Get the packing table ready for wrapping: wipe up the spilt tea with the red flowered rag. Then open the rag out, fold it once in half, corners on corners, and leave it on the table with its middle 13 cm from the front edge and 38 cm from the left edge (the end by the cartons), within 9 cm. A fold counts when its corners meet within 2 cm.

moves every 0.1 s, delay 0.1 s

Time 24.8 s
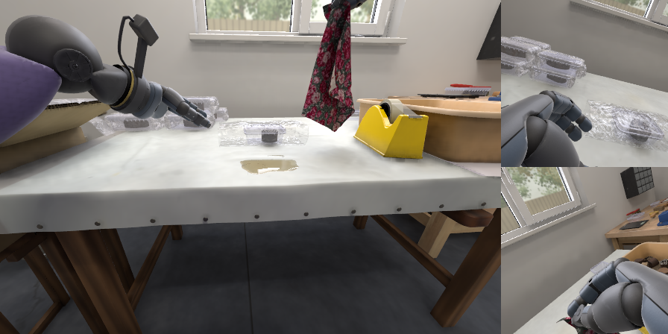C523 R545458368447547571580500560000t518539606i526542608m507542608e598482286 L475513345576557532539500408045t517490605i526429607m507429607e409525256 E495523

R481492478501495501500
R481495481501495501500e497499502
R480497483501496501500e495499503
R480498484501497500500e493500503
R480499484500497500500
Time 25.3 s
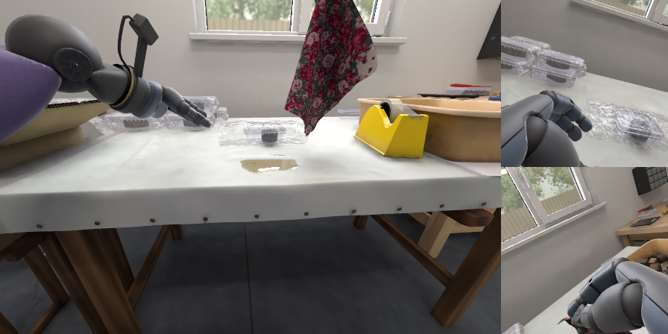C523 R534455358441545567575500566000t517539606i526542608m507542608e596482287 L475513345576557532539500408045t517490605i526429607m507429607e409525257 E495523

R482499485500496500500
R485499488500497501500
R488499491500498501500
R491498493501498500500
R495499495
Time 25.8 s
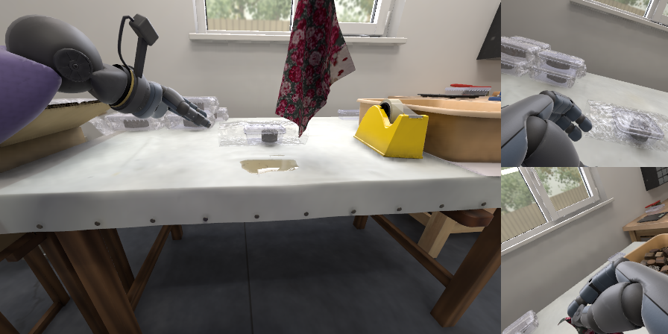C523 R526456351437544564572500570000t518539606i526542607m507542608e593483289 L475513345576557532539500408045t517490605i526429607m507429607e409525256 E495523

R498499497
hold
hold
hold
hold
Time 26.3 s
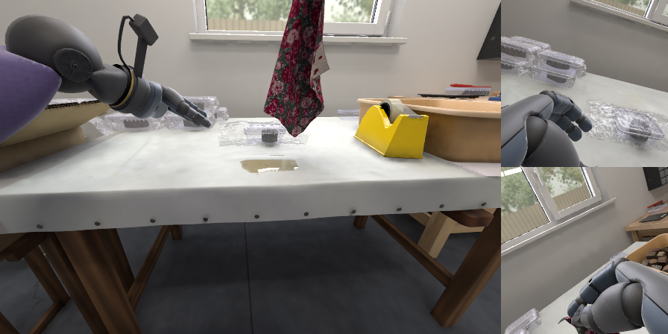C523 R525456351437544564571500570000t518539606i526542607m507542608e593483289 L475513345576557532539500408045t517490605i526429607m507429607e409525256 E495523

R500499499
hold
hold
hold
hold
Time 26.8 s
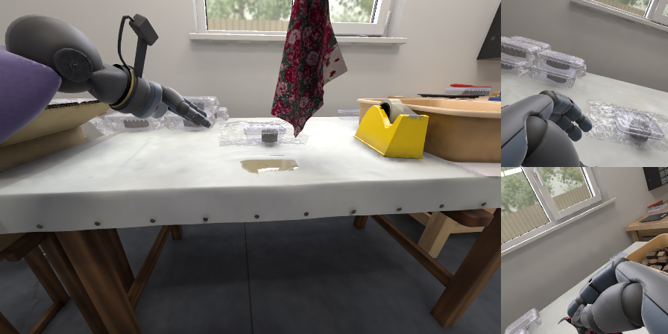C523 R525456351437544564571500570000t518539606i526542608m507542608e593483289 L475513345576557532539500408045t517490605i526429607m507429607e409525256 E495523

hold
hold
hold
hold
hold
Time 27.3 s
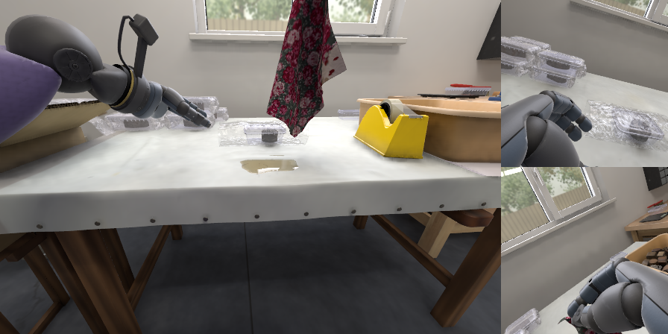C523 R525456351437544564571500570000t518539606i526542608m507542608e593483289 L475513345576557532539500408045t517490605i526429607m507429607e409525256 E495523

hold
hold
hold
hold
hold
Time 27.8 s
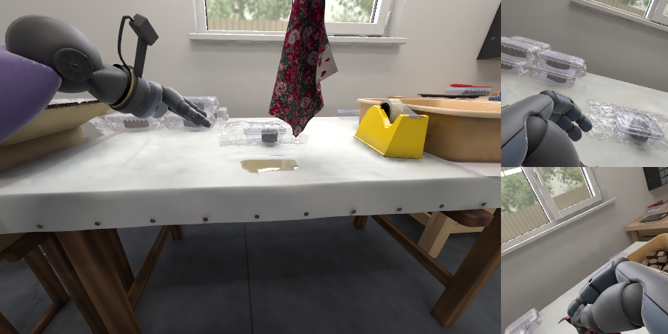C523 R525456351437544564571500570000t518539606i526542608m507542608e593483289 L475513345576557532539500408045t517490605i526429607m507429607e409525256 E495523

hold
hold
hold
hold
hold
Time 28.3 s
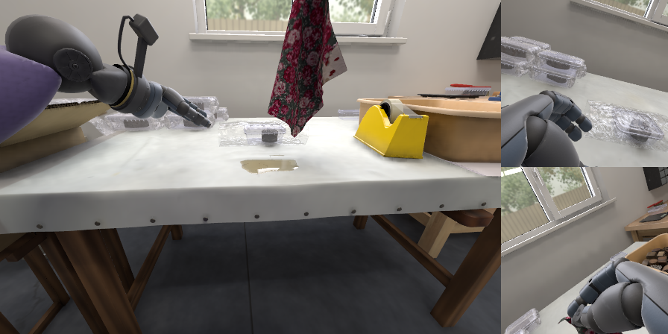C523 R525456351437544564571500570000t518538606i526542608m507542608e593483289 L475513345576557532539500408045t517490605i526429607m507429607e409525256 E495523

hold
hold
hold
hold
hold
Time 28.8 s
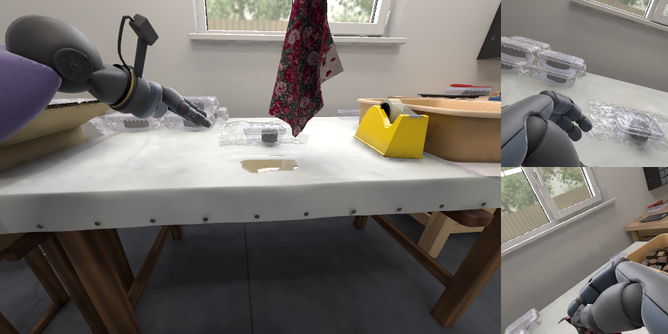C523 R525456351437544564571500570000t518538606i526542608m507542608e593483289 L475513345576557532539500408045t517490605i526429607m507429607e409525256 E495523

hold
hold
R499498499500501500500 L500498499501500499500
R498498500500502500500 L501497499502500497500t500501500
R497497501500504500500 L501496499503500494500
